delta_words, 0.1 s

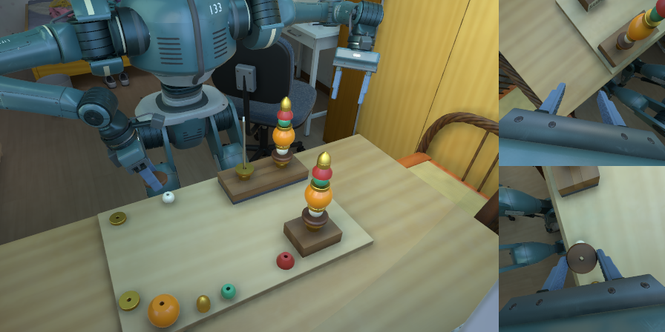R -223 518 617, 31 94 13, 39 -1 -92, 54. L 265 435 854, -17 91 -38, -91 0 41, 60. Base. Camera 1404, 0 62 79, 100 0 0

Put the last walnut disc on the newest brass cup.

R right 41 up 39 away 13 cw 2 close 10 L right 0
